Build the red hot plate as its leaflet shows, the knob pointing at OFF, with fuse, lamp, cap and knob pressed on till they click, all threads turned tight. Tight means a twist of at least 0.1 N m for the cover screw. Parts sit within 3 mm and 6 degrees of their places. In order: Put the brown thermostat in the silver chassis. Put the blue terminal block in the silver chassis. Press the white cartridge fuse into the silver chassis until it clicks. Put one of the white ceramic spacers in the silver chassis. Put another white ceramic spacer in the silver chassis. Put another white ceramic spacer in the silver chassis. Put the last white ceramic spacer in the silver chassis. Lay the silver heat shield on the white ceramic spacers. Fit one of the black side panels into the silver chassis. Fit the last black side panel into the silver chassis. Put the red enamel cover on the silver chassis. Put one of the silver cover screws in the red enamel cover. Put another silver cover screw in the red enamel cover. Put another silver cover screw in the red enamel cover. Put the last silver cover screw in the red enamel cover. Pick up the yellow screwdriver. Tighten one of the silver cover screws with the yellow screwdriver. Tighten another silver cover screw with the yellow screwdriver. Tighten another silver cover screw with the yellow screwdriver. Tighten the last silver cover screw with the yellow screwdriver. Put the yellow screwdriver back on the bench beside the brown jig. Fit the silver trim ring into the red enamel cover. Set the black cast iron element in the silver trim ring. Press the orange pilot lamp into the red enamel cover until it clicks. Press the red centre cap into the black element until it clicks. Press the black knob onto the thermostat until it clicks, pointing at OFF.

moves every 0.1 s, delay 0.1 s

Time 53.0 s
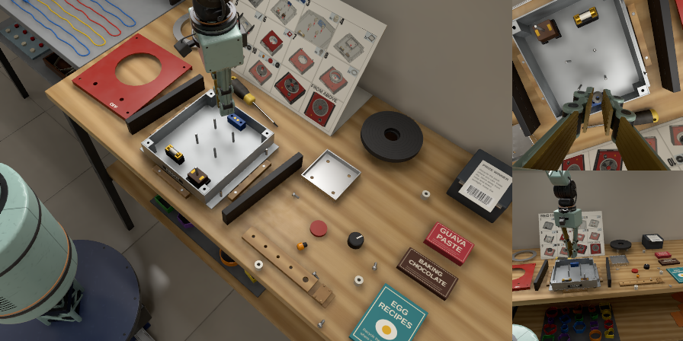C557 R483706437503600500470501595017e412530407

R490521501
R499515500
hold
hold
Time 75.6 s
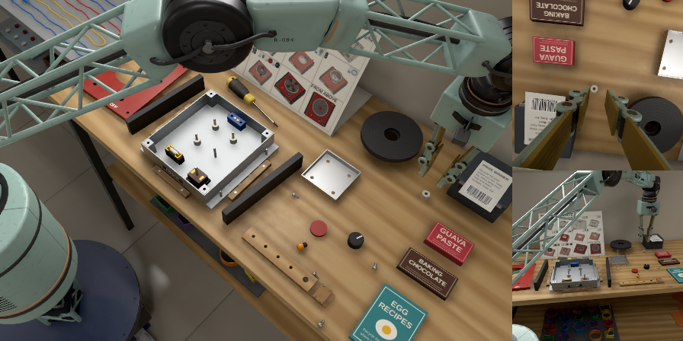C557 R600709388498600500426498568030e486600383

R502532500
R501519501
hold
hold
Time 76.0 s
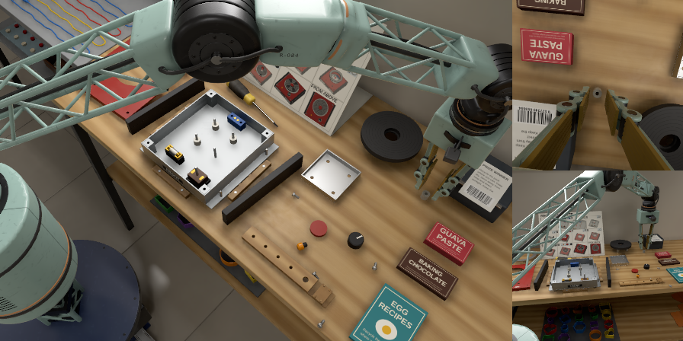C557 R601721388499600500426499568030e488605383

hold
R500501500
hold
R500501500
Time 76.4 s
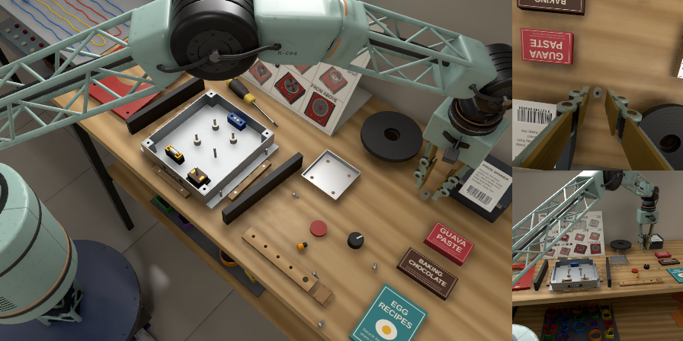C557 R601721388500600500426500568030e488604383

R500501500
hold
hold
R500508499
R500515499
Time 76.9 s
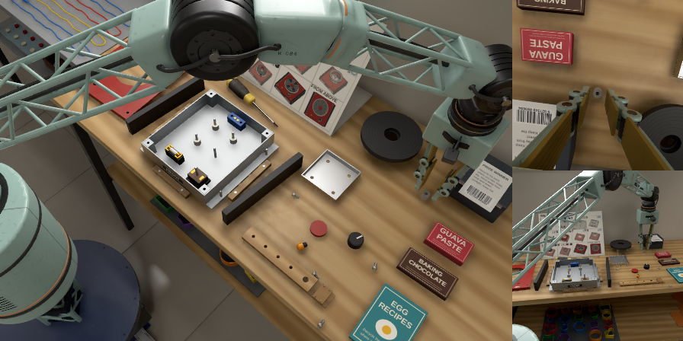C557 R601721388500600500426500568030e488604383

R500517500
R500511500
R500505500
R500502500
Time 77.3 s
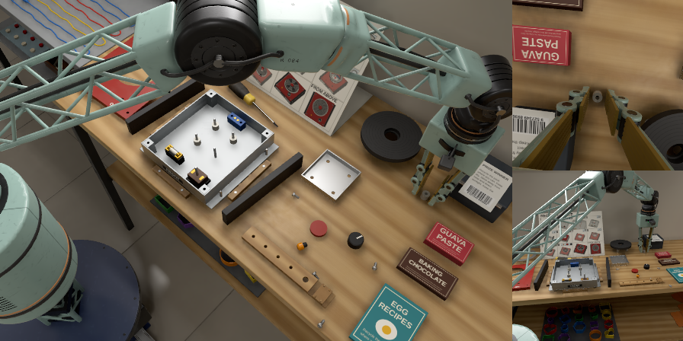C557 R601727388500600500426500568030e489606383

R500500500
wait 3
R500499500
hold
hold
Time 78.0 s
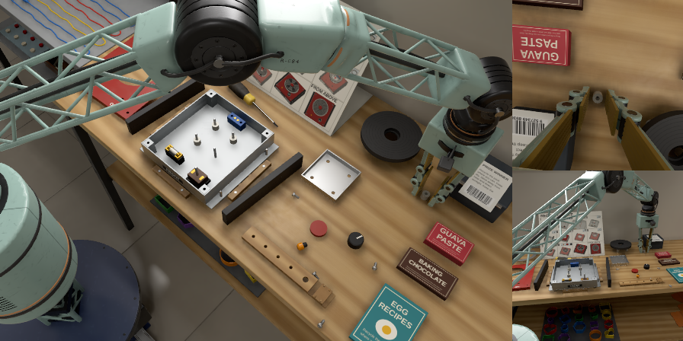C557 R601727388500600500426500568030e489606383

hold
R500500500500500500479
hold
hold
hold
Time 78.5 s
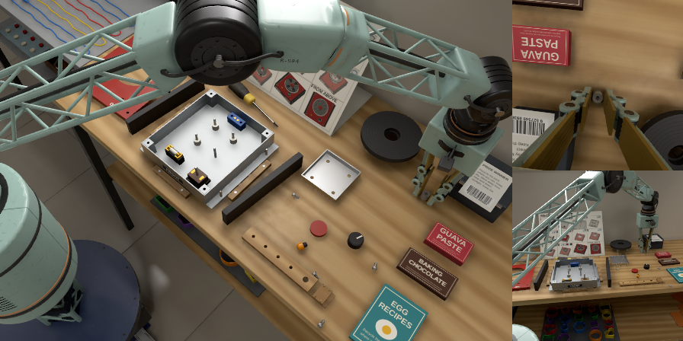C557 R601727388500600500426500568018e489606383

hold
hold
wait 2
R499486500
R496472501
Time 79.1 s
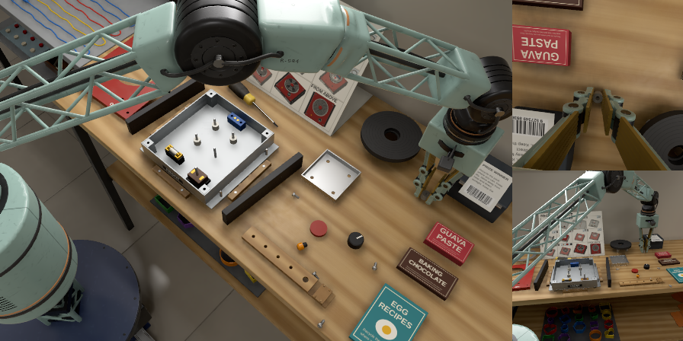C557 R601727388500600500426500568016e489606383

R481462504
R465466508
R451476510
R444488511
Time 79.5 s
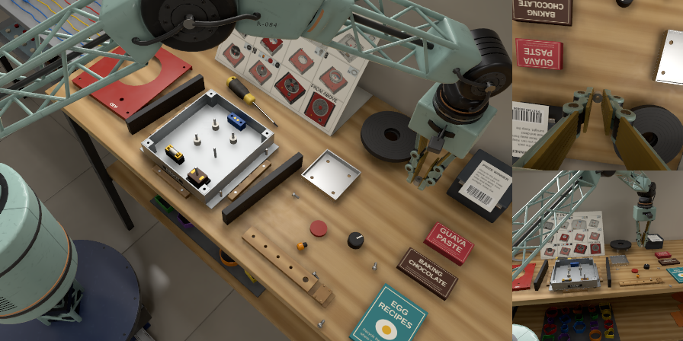C557 R591713390502600500426501568016e481591384

R439497512
R436497513
R434496514
R434497514
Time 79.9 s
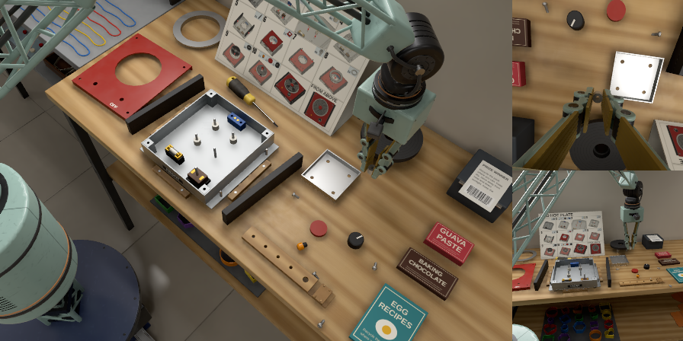C557 R567711395503600500426502568016e463567387

R434497513
R435497513
R435497513
R435497513
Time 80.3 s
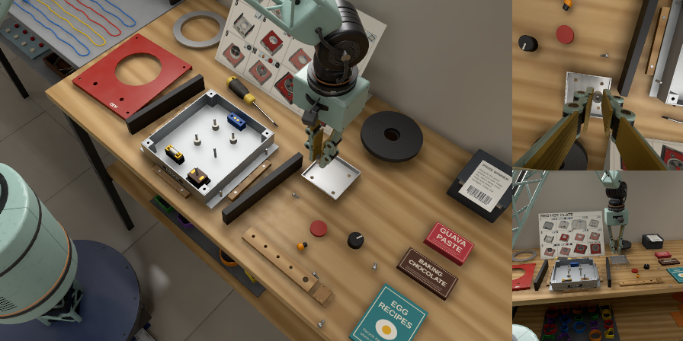C557 R535710402503600500426503568016e446550390

R435497514
R434497514
R434497513
R435497513
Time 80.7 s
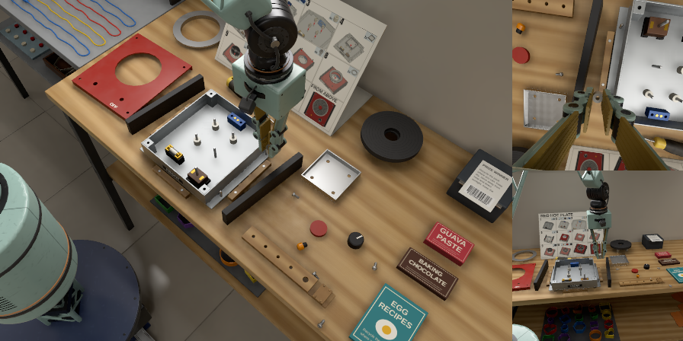C557 R506708409503600500426503568016e428537393

R438499513
R442501512
R458508509
R480517505
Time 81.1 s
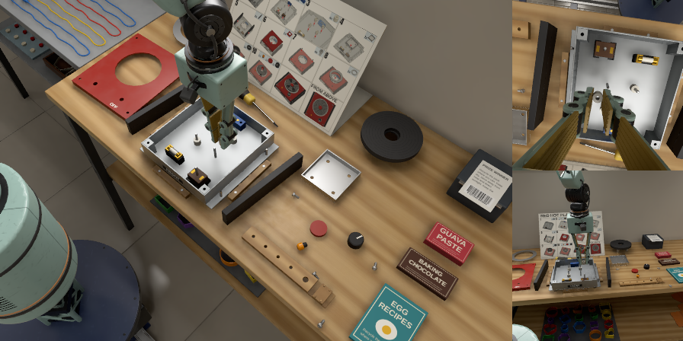C557 R480708414503600500426503568016e412528396

R496517501
hold
hold
hold
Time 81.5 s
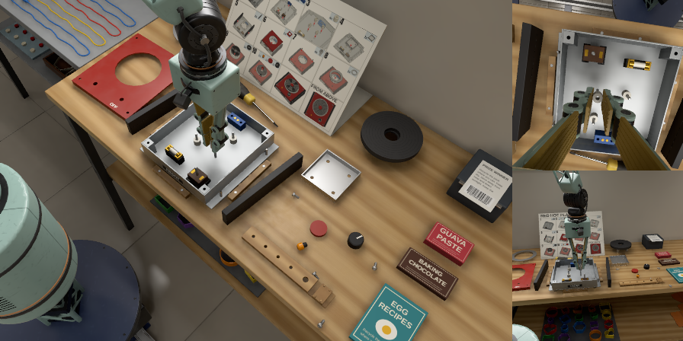C557 R477713415500600500426500568016e415530397

hold
hold
R500504501
R500508501
R500512500
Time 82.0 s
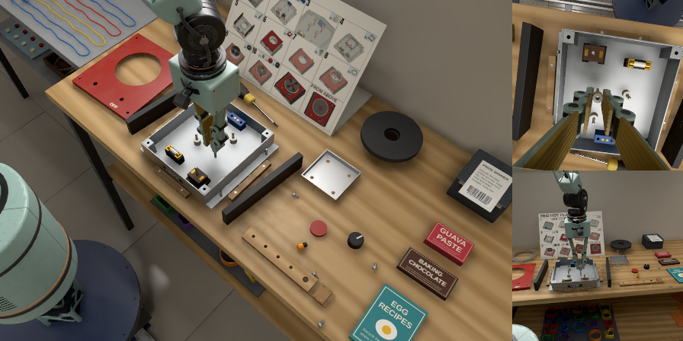C557 R477713415500600500426500568016e415530398

R500513499
R500516500
R500518500
R500516500
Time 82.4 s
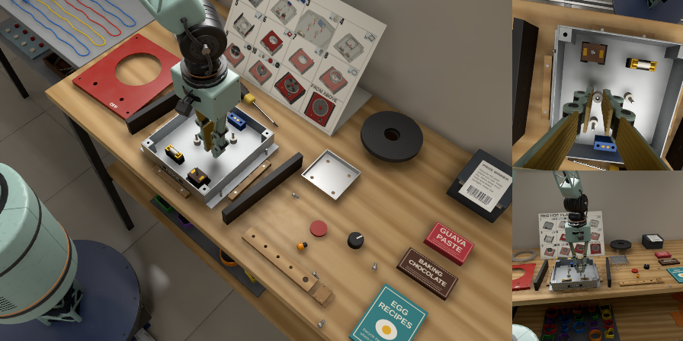C557 R477719415500600500426500568016e420533399

R500510500
R500505500
hold
hold
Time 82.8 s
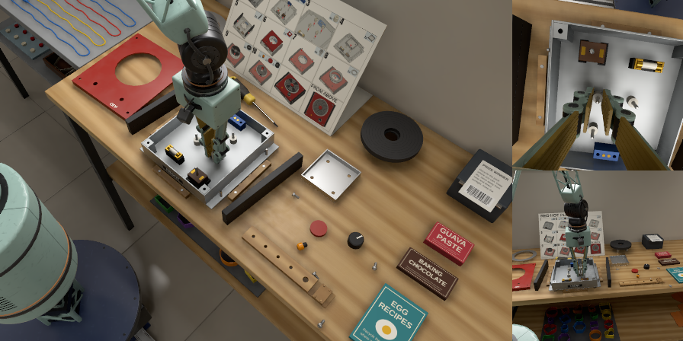C557 R477724415500600500426500568016e424535400

R500501500500500500510
hold
hold
hold
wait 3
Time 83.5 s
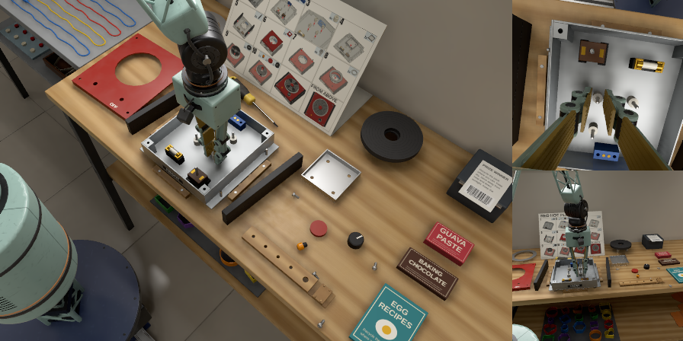C557 R477725415500600500426500568027e424535400

hold
R500493500
R500482500
R499476500
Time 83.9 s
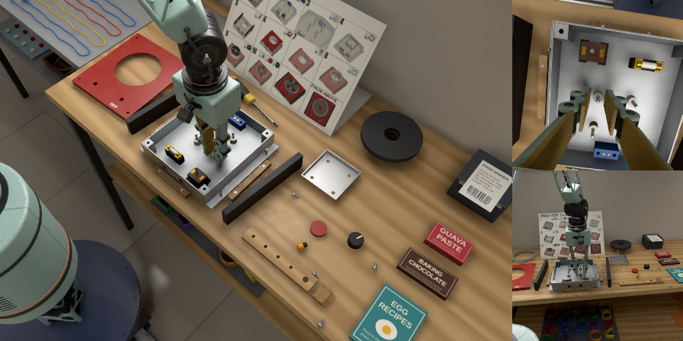C557 R477723415500600500426500568026e423535400

R500477500
R501484500
R501493500
hold
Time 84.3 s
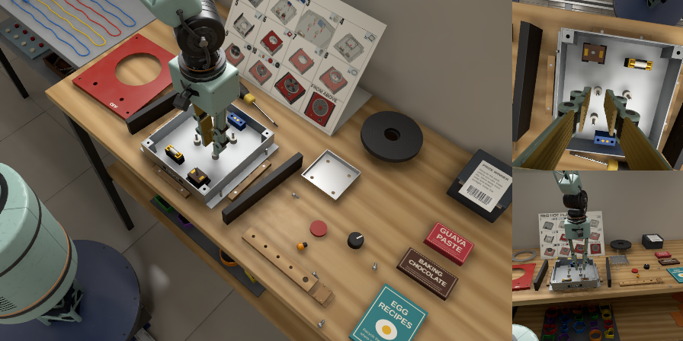C557 R477714415501600500426500568026e415530398

hold
hold
R507490499500500500540
R517482497500500500540
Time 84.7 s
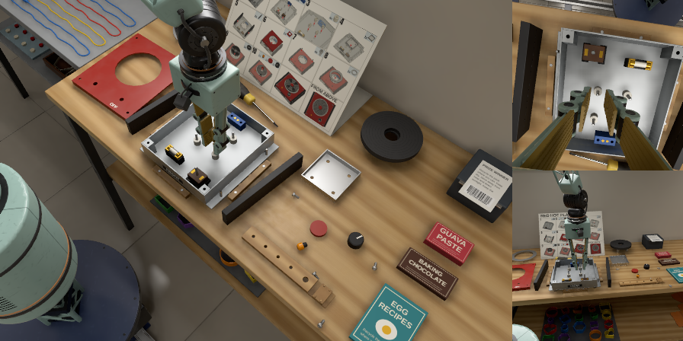C557 R477714415500600500426500568026e415530398

R537486493500500500540
R556497491500500500540
R567502489500500501540
R568500488500500500540
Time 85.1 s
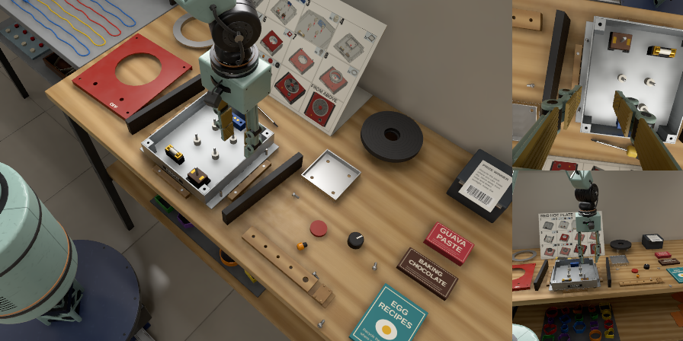C557 R496709412499600500426499567068e420532395

R569501488499500498540
R569501488499500497528
R569501488
R567503488
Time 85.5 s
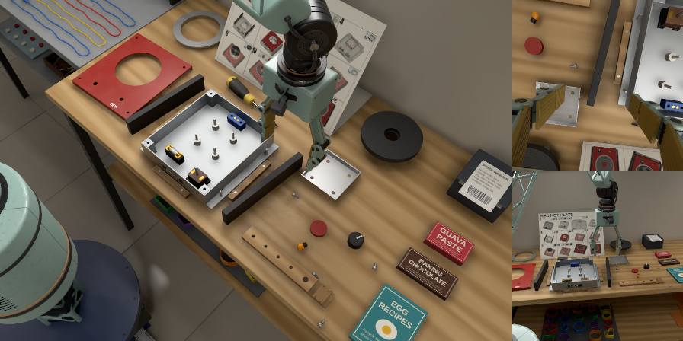C557 R521709407498600500426498567118e438544393

R556514490
R541525493
R522529497500500497500
R508525499
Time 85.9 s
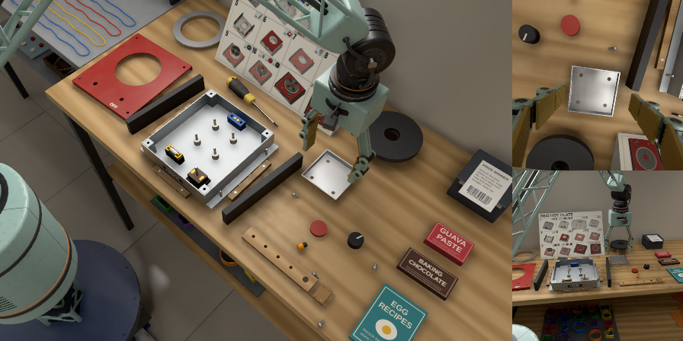C557 R546716402497600500426498567118e454558391

R501514499
R500505500
hold
hold
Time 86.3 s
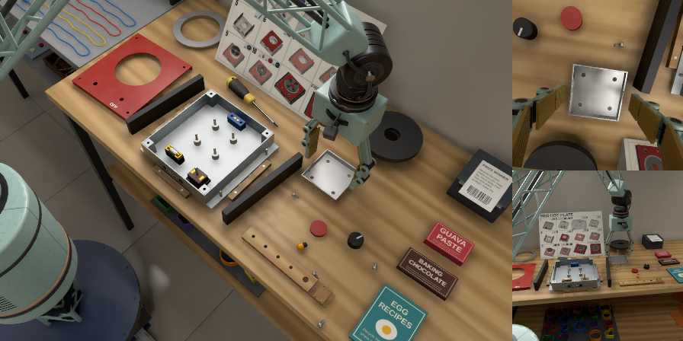C557 R547721402499600500426499567118e458561391

R501508499
R501516499
R500517500
R500511500
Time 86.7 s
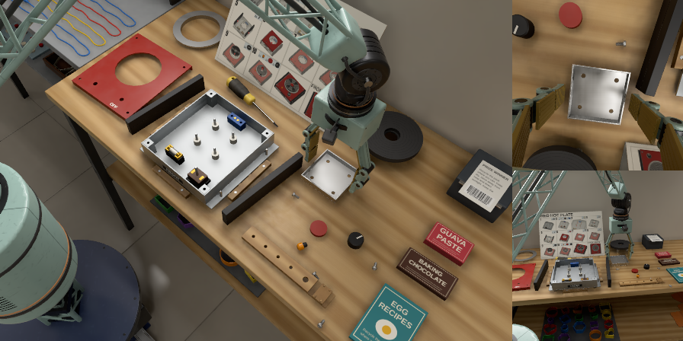C557 R547726402499600500426500567118e459562391

R500505500
hold
hold
hold
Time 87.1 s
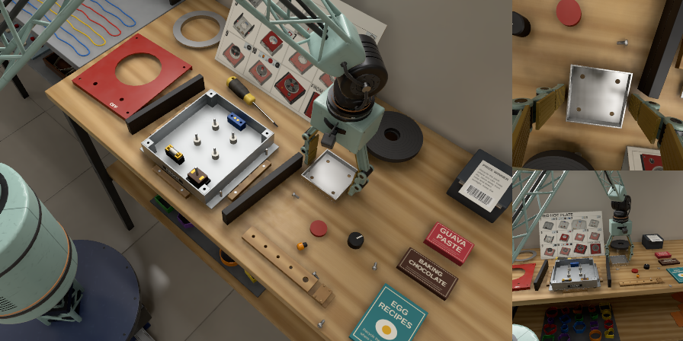C557 R547727402500600500426500567118e460564391

R500500500500500500477
hold
hold
hold
hold
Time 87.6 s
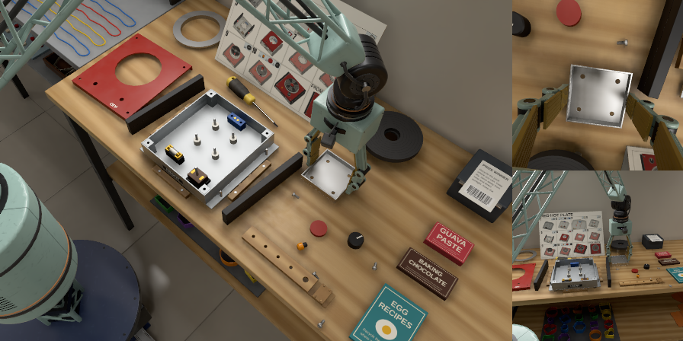C557 R547727402500600500426500567103e460564391

hold
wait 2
R500489500
R499475500
R492460502
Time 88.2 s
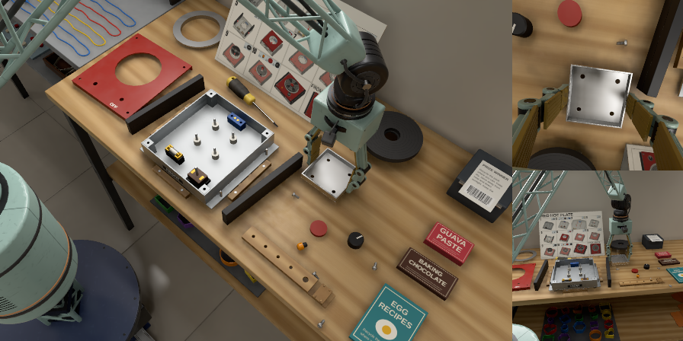C557 R547724402500600500426500567103e459563391

R484454506
R467460511
R454474516
R446486519
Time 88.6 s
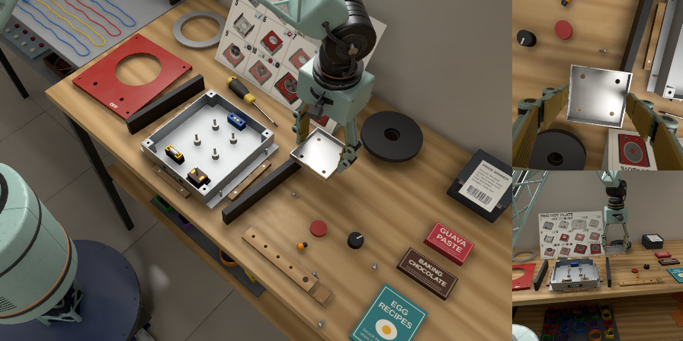C557 R540708404501600500426501567103e447551391

R443492519
R442496519
R441496520
R442496520
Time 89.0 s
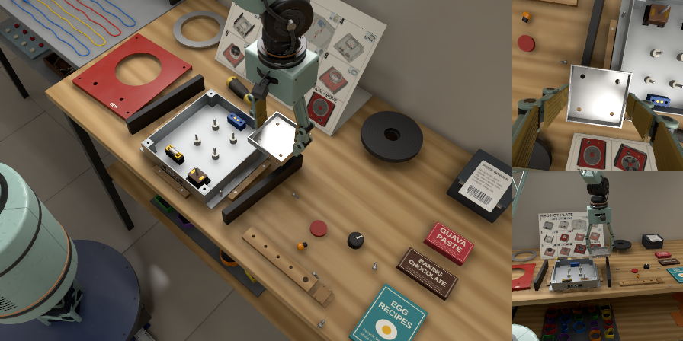C557 R515704413503600500426502568103e429538395

R442495519
R443496519
R445500518
R456512514
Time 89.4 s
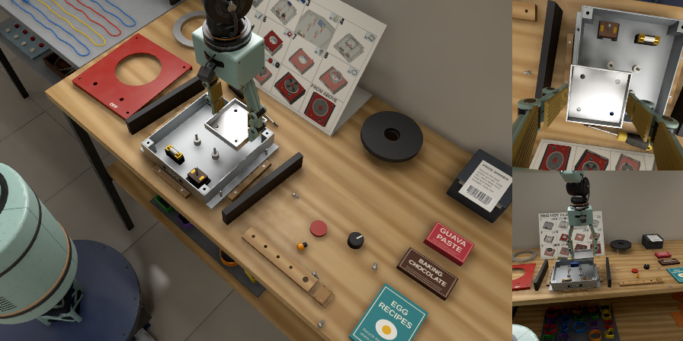C557 R487702423502600500426502567103e413529399

R471524510
R487527505
R496522502
R499512500
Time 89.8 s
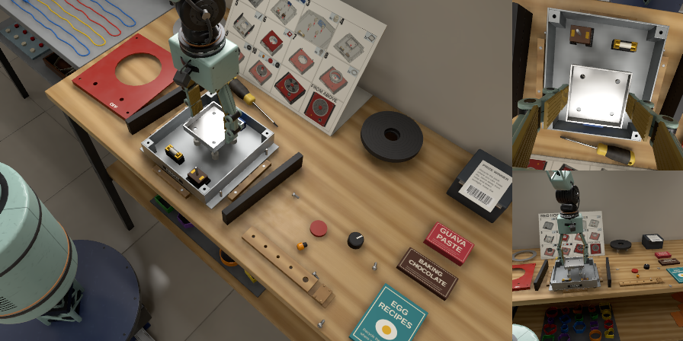C557 R477710426501600499426501567103e412529403

R500504500
hold
hold
R500504500
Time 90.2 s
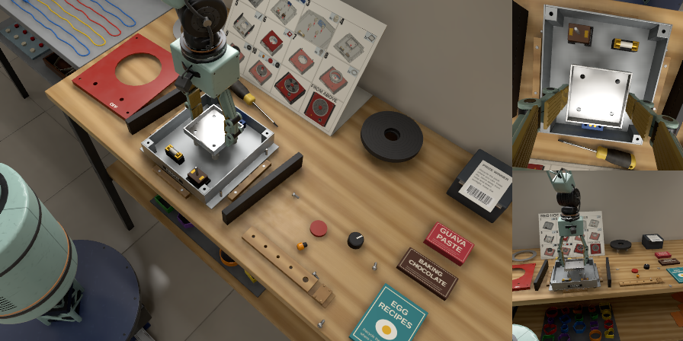C557 R477713426500600500426500567103e415531404

R500508500501500499500
R501512500
R500512500
R500512500
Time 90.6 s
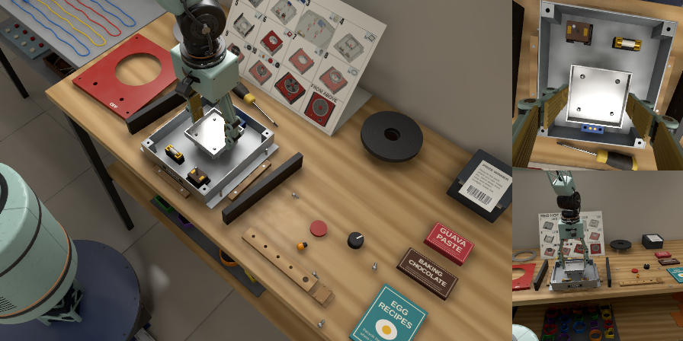C557 R477717426501600501426500567103e417532404

R500510500
R500506500
hold
hold
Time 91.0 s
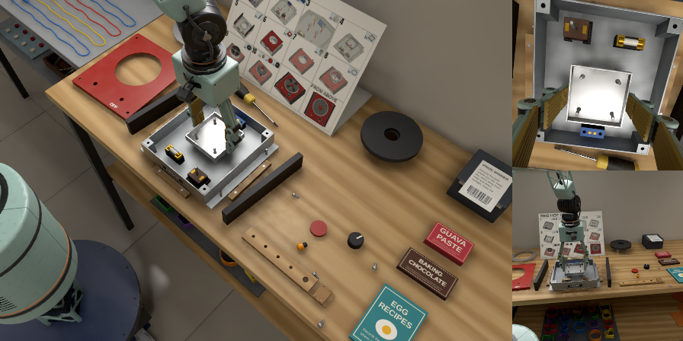C557 R477720426501600501426500567103e420534405

R500501500500500500510
R500501500500500500509
hold
hold
R500496500
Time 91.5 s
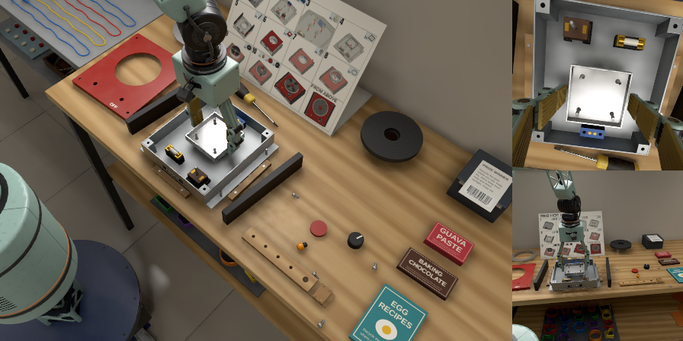C557 R477721426501600501426500567113e420534405

R500489500
R500485500
R500486500
R500491500
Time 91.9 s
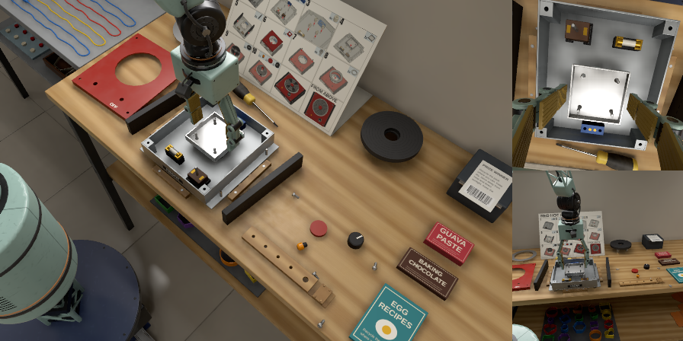C557 R477718426501600501426500567112e417532404

hold
hold
hold
hold
